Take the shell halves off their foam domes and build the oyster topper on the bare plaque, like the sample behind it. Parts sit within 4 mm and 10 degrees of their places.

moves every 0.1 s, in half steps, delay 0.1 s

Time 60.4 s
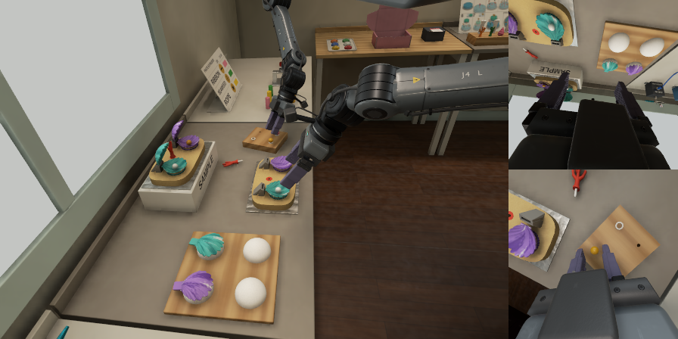C537 R504655511456587476454501589034e518551593 L511618395445583511480500402088e616547353

R489532495
R491532496
R493528496500500502483
R495520497
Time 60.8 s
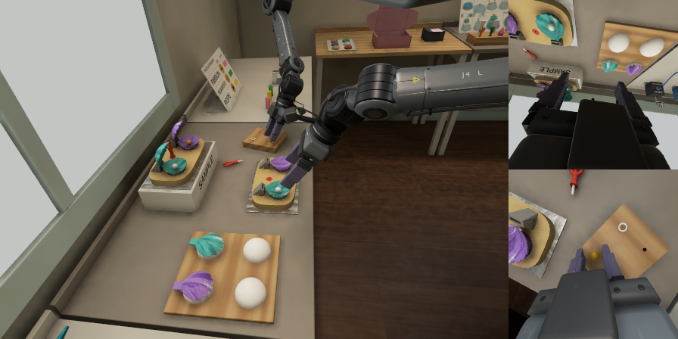C537 R501662510456586476454501589034e518554590 L511618395445583511480500402088e616547353

R498514500
R498506500
hold
hold
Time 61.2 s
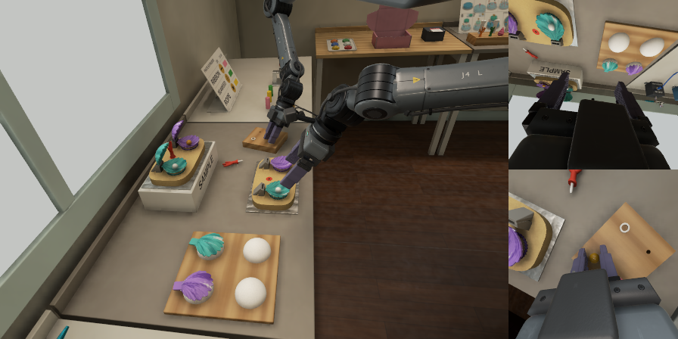C537 R501665509455586476454500589019e518556588 L511618395445583511480500402088e616547353

hold
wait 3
R500494500
R500486500
R500474498502498499500e490484508
